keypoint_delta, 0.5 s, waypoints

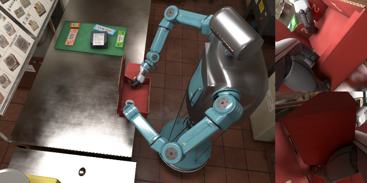R 21 1242 857, -65 76 -7, -9 -17 -98, 0, tips 15 41 123, 21 55 126, 4 53 124. L -11 1215 637, -25 97 1, -6 0 -100, 21, tips 14 -30 121, 21 -65 123, 4 -67 123. Base. Camera 2115, 4 84 54, 100 -4 0

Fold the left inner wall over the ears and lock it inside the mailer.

R504511502494496498495496498t502514495i499487495m500495498 L500504503501500491503499513t503505503i500493502m500497502 B500500500
